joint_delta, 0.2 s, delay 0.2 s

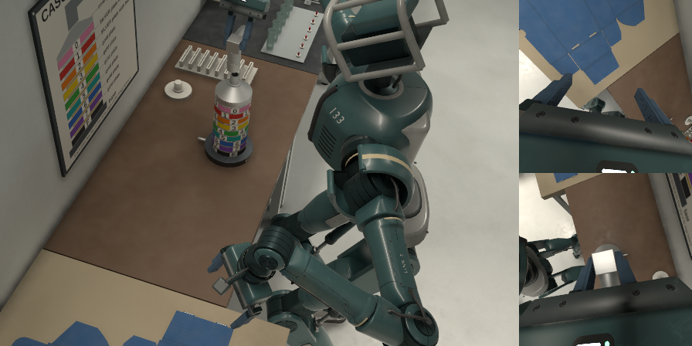R joints 124 68 -86 118 -54 85 -13, 360 -195 1135, 16 46 -87, 94 -33 0, 34. L joints 121 105 -95 123 -86 94 -132, 335 447 1014, 36 -8 -93, 45 -86 25, 110. Torso joints 335. Base. Camera 344 1127 2141, -4 -67 -74, -100 -3 9

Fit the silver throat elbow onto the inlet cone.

R480515495538484470510491
